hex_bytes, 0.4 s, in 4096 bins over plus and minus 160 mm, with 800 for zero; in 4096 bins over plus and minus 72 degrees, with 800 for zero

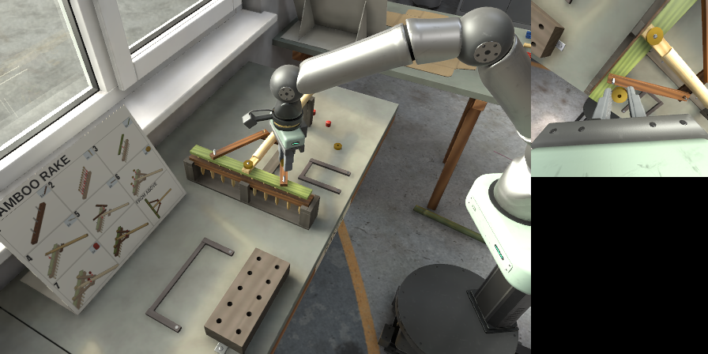R 48 707 735, 1 100 0, -30 0 95, 25. Camera 878, 0 72 69, 100 0 0

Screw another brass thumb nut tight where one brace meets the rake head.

86D7807C98028077B1FF0
